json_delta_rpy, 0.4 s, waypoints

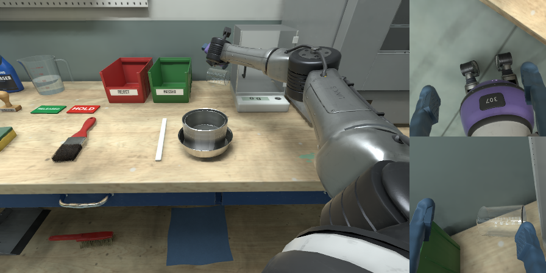R 694 -735 148, 67 -68 -29, -67 -39 -63, 100. L 445 -9 296, 0 0 -100, 0 -100 0, 100. Camera 102 -63 348, 58 -59 -56, -72 -70 0

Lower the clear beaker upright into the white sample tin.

{"right": {"position": {"x": 24.9, "y": -37.6, "z": -15.0}, "rotation": {"roll": -5.7, "pitch": -6.0, "yaw": 0.3}}, "left": {"position": {"x": 0.0, "y": 0.0, "z": -0.1}, "rotation": {"roll": 0.0, "pitch": 0.1, "yaw": 0.0}}}
